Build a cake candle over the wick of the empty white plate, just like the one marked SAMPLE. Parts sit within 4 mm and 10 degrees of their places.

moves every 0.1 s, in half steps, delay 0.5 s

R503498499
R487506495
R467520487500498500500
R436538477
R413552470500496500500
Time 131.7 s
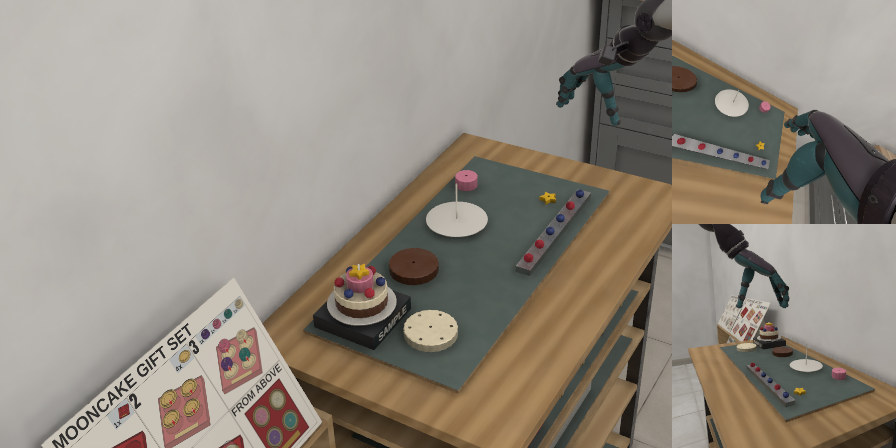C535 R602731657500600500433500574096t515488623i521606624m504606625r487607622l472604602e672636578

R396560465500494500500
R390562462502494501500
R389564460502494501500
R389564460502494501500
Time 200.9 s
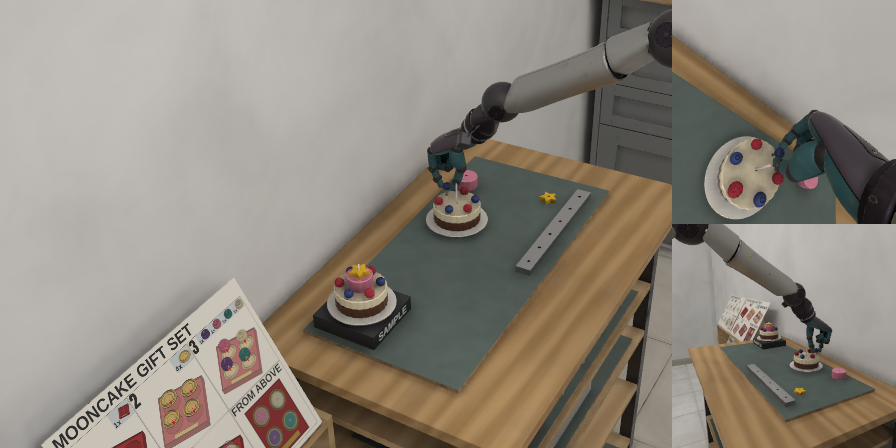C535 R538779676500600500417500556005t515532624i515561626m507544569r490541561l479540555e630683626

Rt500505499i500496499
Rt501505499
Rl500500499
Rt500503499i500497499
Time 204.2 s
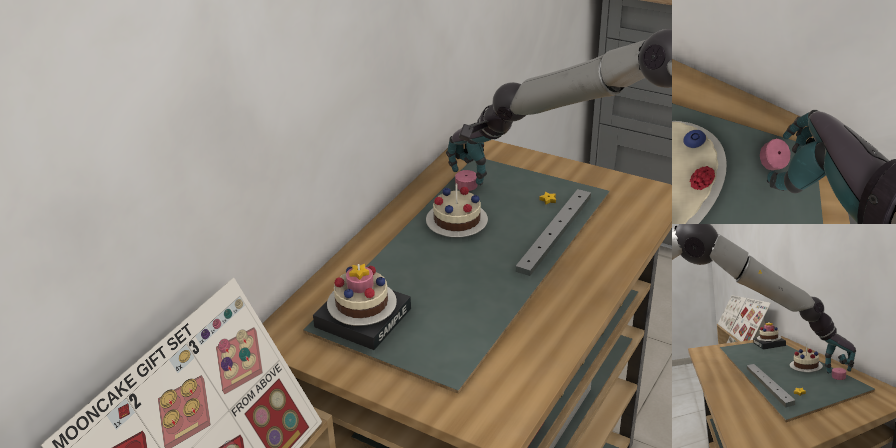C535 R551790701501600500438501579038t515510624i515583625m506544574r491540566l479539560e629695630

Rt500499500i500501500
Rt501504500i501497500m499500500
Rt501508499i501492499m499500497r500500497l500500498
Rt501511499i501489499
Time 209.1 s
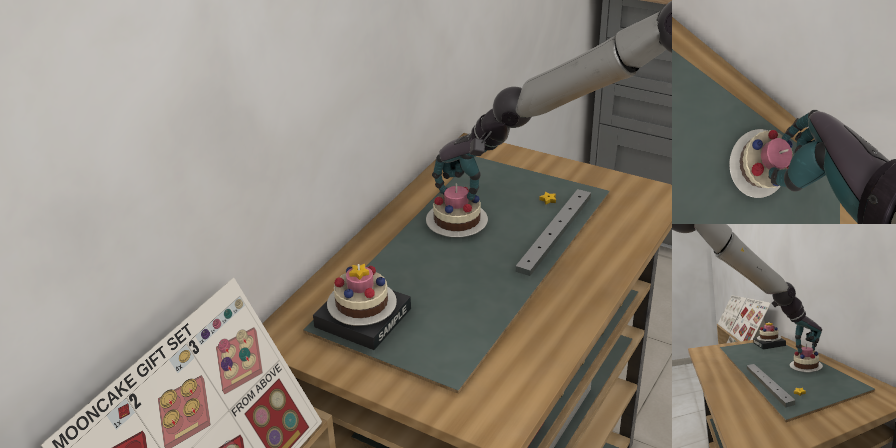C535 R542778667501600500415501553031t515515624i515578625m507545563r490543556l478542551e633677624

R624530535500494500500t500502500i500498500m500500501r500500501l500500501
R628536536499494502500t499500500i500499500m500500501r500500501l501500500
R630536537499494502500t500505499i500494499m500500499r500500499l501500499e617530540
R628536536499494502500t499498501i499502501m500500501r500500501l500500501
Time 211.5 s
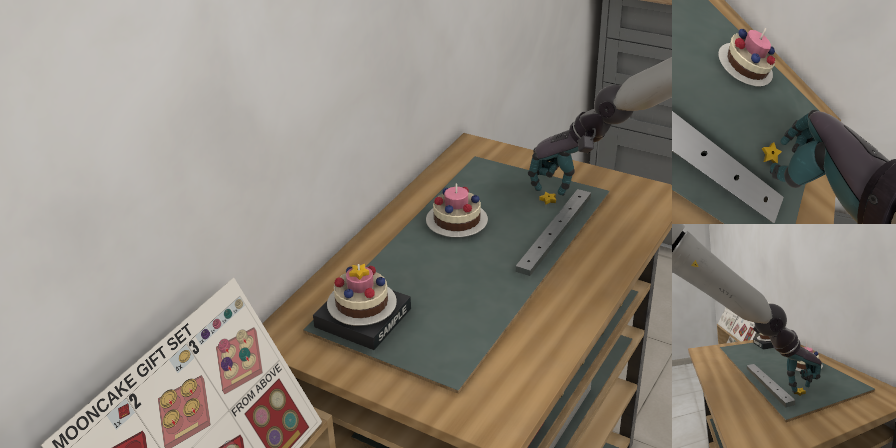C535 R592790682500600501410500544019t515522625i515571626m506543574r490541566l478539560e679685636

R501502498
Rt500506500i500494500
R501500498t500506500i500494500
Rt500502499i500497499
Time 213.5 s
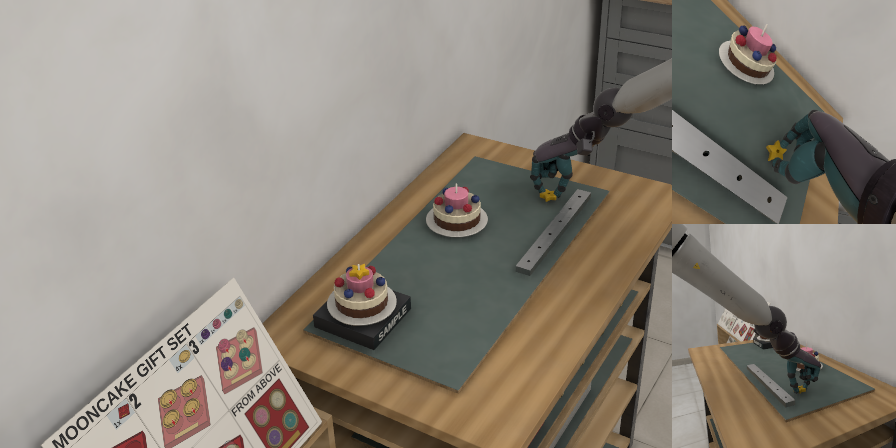C535 R592791682500600500411500545007t515531624i515562625m507544565r491541558l479541552e678685636

R386434467501464503500t500504499i501496499m500500501r500501501l500500501e441532513
R385436465501464503500m500500503r500500502l501499502e427532510
R385438465502464501500m500499504r500499503e418534506
R389446466500466500500i500496499l501499502
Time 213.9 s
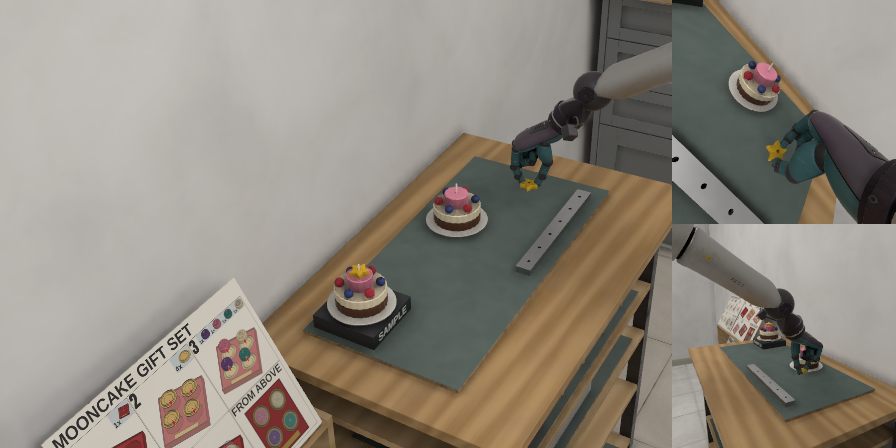C535 R578780678500600500405500531007t515531624i515562625m507545563r490542556l478542551e675685637

R410468473500472500500
R435490480499480502500
R466502488t501505499i501494499
hold
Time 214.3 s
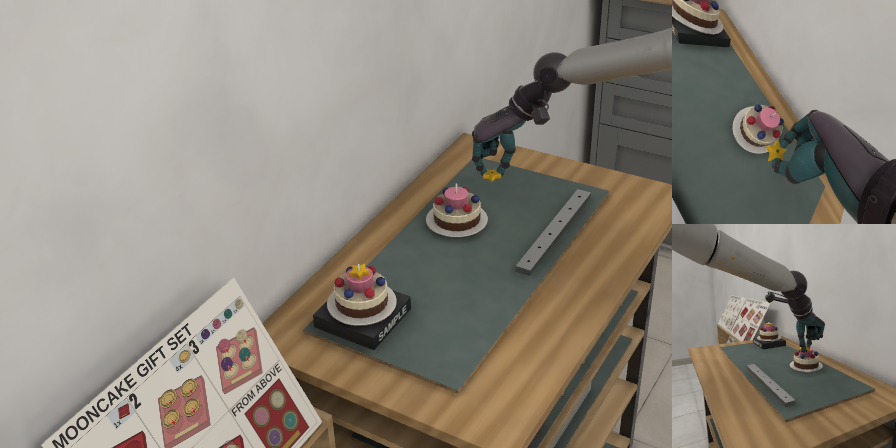C535 R558769673500600500400500510008t515531624i516563625m507544565r490542558l478541553e665690639

R499500497
Rt500505499m500501500l500500499
hold
hold
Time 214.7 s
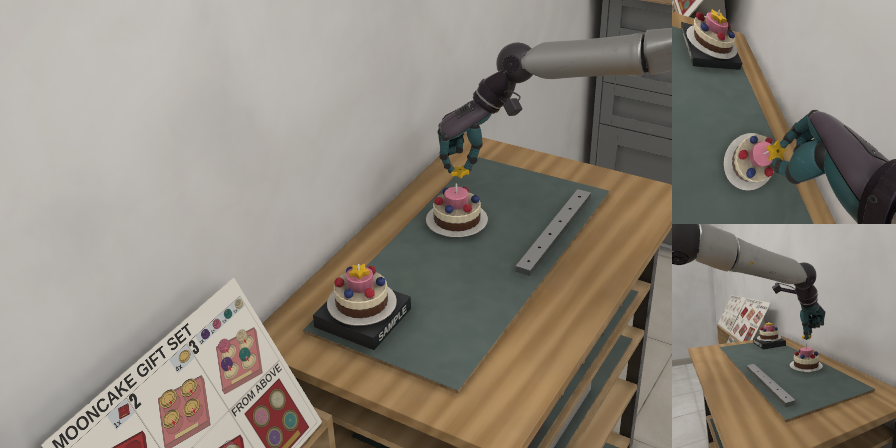C535 R542764668500600500400500494007t515531624i515563625m507544567r490541559l479540554e651696639

hold
Rt500506498m500500499r500501499
R502498501
R502498501501498498500
Rt501506499
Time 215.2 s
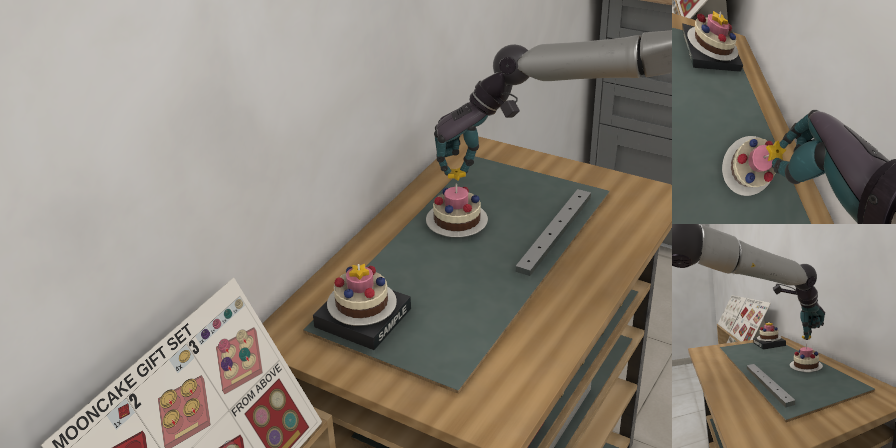C535 R541765668499600500400499493008t515530624i516563626m507544567r490541559l478540553e649697639

hold
R503498499500500500500
hold
R503504499
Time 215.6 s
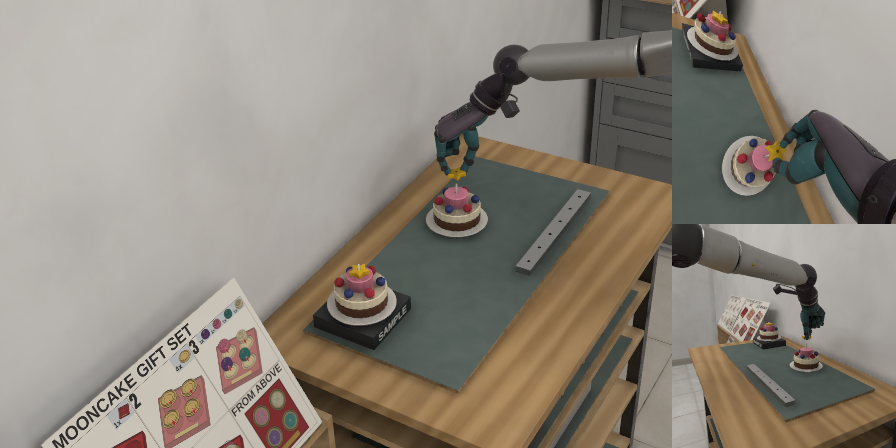C535 R541765668499600500400499493007t515531624i516563626m507544566r490542559l478540553e649697639

R503518497
R503526497500502500500
R503528497
R501524498
R501524498
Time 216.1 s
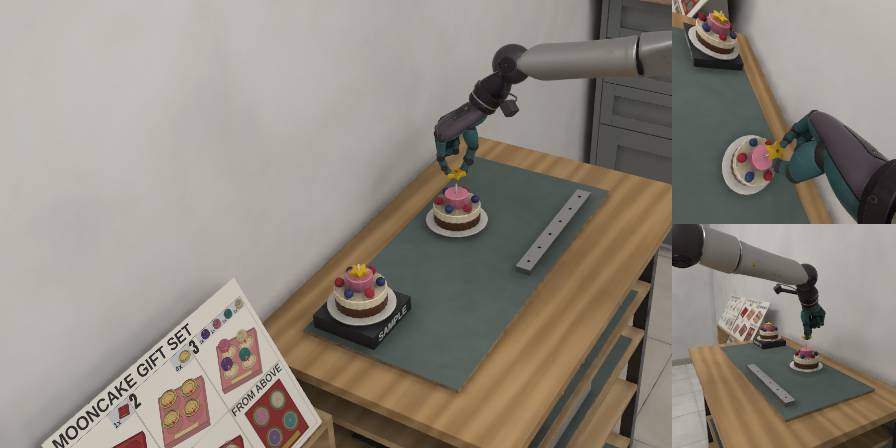C535 R541765668500600500400500492007t515531624i516563626m507544566r490542558l478540553e649697639

R501524498
R502526501
R503522499
hold
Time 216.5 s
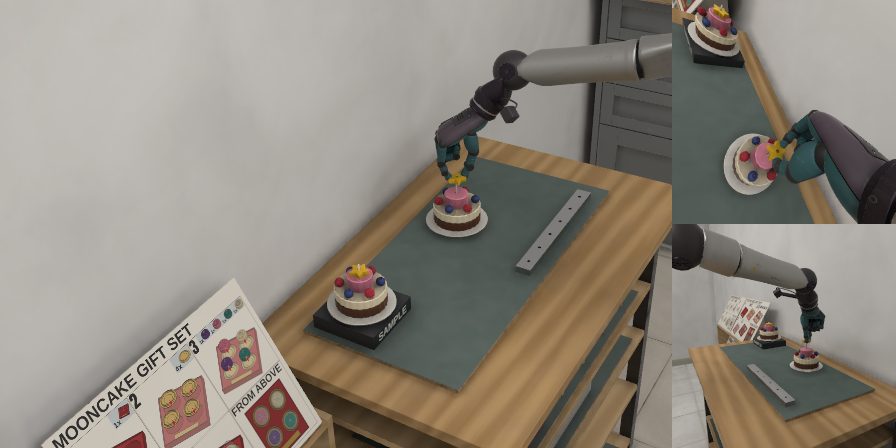C535 R542769668500600500400500493007t515531624i516563626m507544566r490542558l478540553e649698639

hold
hold
Rt501504499i501495499
R500496500t500501500i500498500
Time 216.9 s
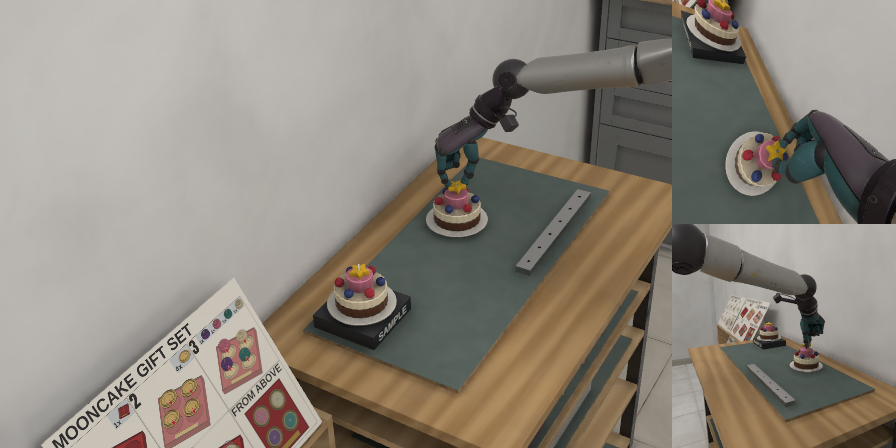C535 R542773668500600500400500493007t515531624i516563626m507544566r490542558l478540553e648701640

R500492500t500499500i500501500
R501490498t500497500i500503500
R503484499t500495500i500505500
R505476498t500499500i500501500m500500502r500500502l500500502
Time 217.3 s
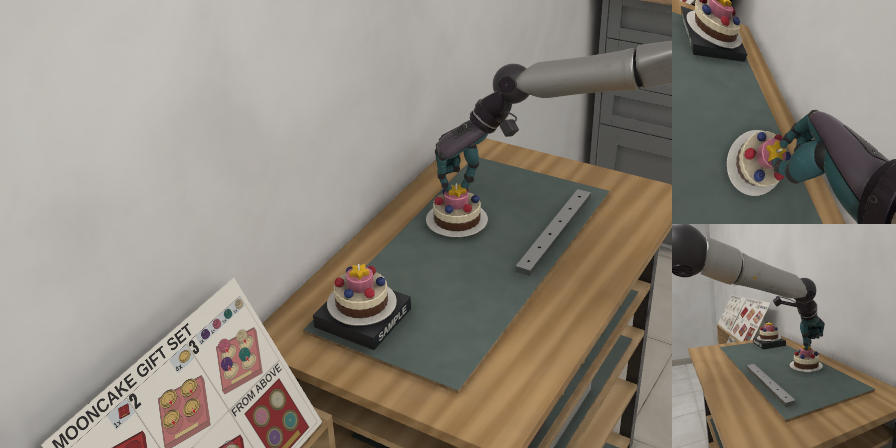C535 R542775668500600500400500493007t515531624i516563626m507544566r490542558l478540553e648701640

R509454499t500490500i500509500r500500503l500499504
R520432499t500480500i500520499m499499505r500501503
R547418501t500469500i500531499m499499505r500500502l501499504e546456497
R577420503t500472499i500528499m500500505r500500502
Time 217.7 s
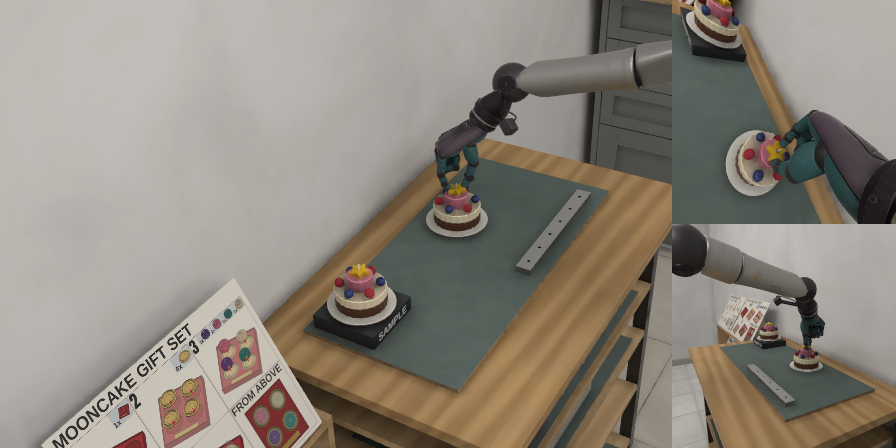C535 R541774668500600500400500493010t515529624i516564626m507544566r490542558l478540553e648701640

R601432506t500479498i500518498m500500504
R607442506i500509498r500500502l500500501
R593458505r500499501
R569470504r500499501
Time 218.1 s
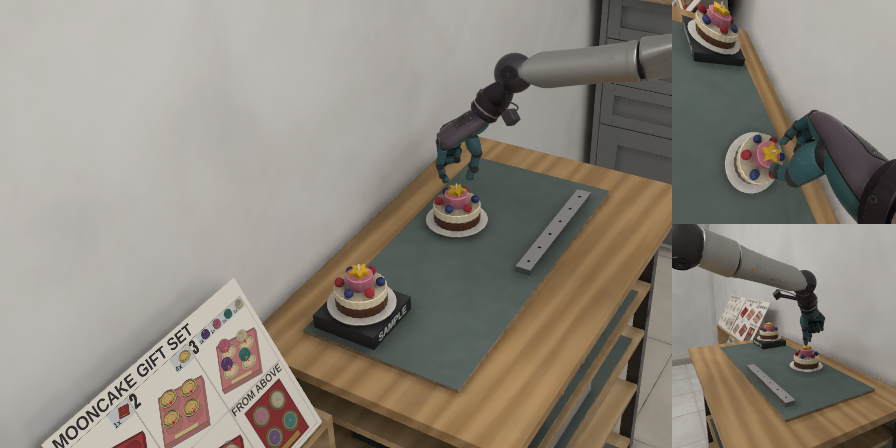C535 R543768668500600500400500493025t515519625i516575626m507544568r490542561l478540556e650697639

R539484500r500499501
hold
R505496498r500499501
Rr500499501
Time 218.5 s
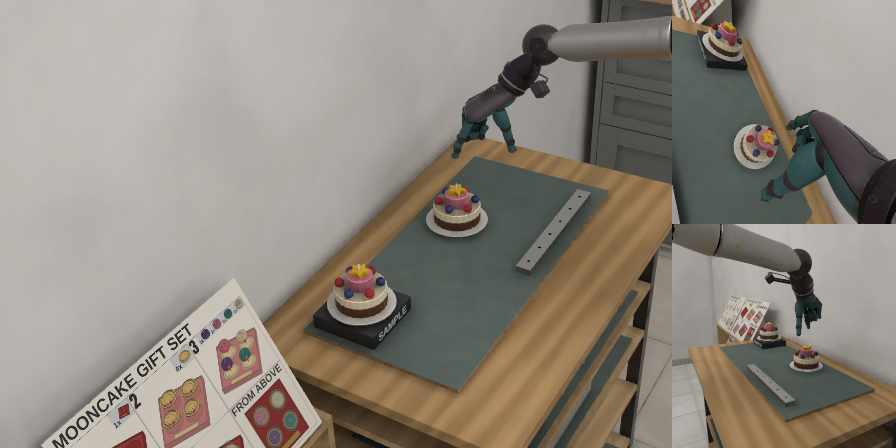C535 R558755669500600500400500494070t515489623i515604624m506543574r490542563l479539559e665688638

hold
hold
hold
hold
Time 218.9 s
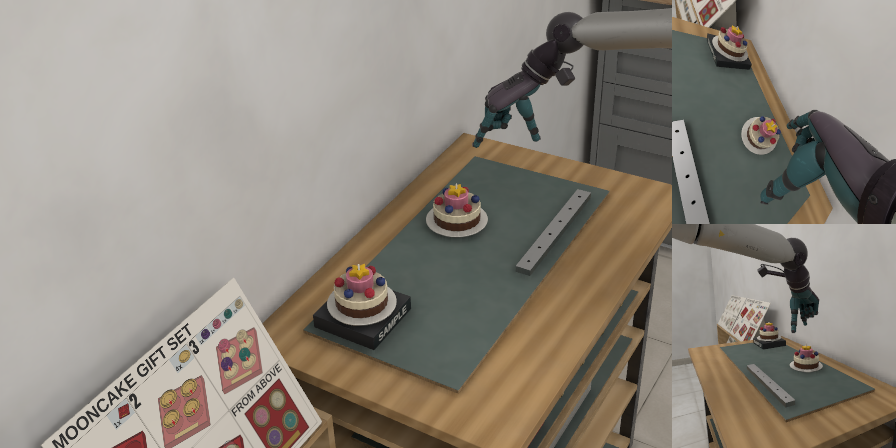C535 R567751670500600500400500493072t515488623i515606624m506543574r490541565l479539559e672685637

hold
hold
hold
hold
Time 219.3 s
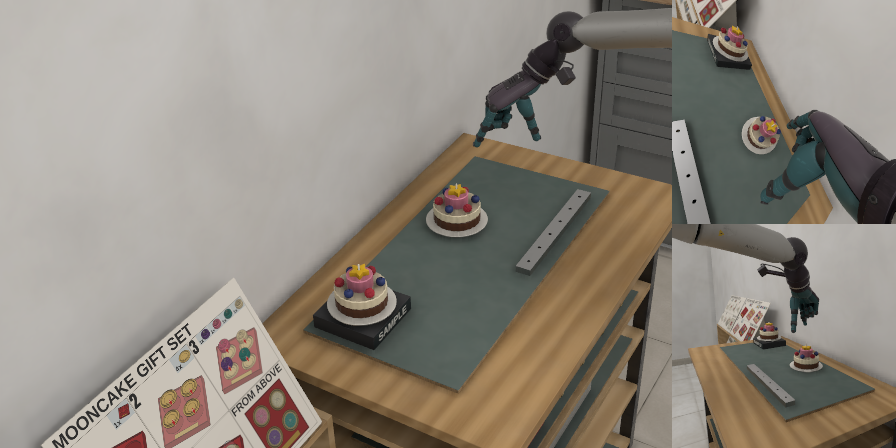C535 R567751670500600500400500493072t515488623i515606624m506543574r490540566l479539559e673685637

hold
hold
hold
hold
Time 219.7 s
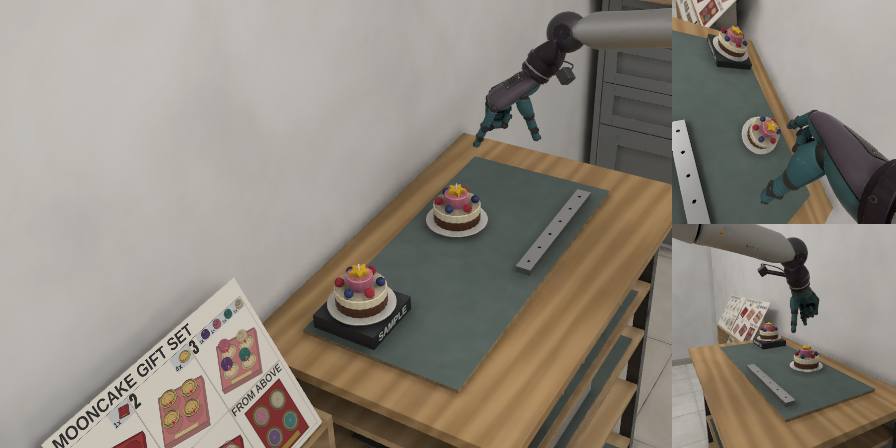C535 R567751670500600500400500493072t515488623i515606624m506543574r490540566l479539559e672685637

done
